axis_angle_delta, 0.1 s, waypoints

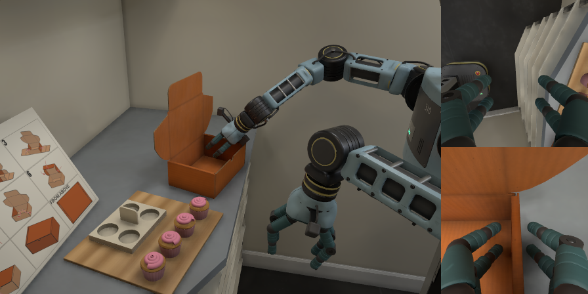R 670 -187 903, 63 -17 -76, -23 -97 2, 35, tips 19 -26 131, 19 26 131, -19 25 131, -19 -25 131. L 383 352 993, 17 -1 -99, 99 -2 17, 64, tips 19 40 131, 19 -40 131, -19 -40 131, -19 39 131. Base. Camera 409 899 1463, 20 -87 -45, -97 -24 3

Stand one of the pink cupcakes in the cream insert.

right position: 0.1 0.1 0.0; rotation: -0.88 0.14 -0.46 0.8; gripper: 3.6; thumb: 0.0 0.0 0.0; index: 0.0 0.0 0.0; middle: 0.0 0.0 0.0; ring: 0.0 0.0 0.0
left position: 0.0 0.1 0.0; rotation: 0.53 0.14 -0.84 0.4; thumb: 0.0 0.0 0.0; index: 0.0 0.0 0.0; middle: 0.0 0.0 0.0; ring: 0.0 0.1 0.0
base: 0.0 0.0 0.0
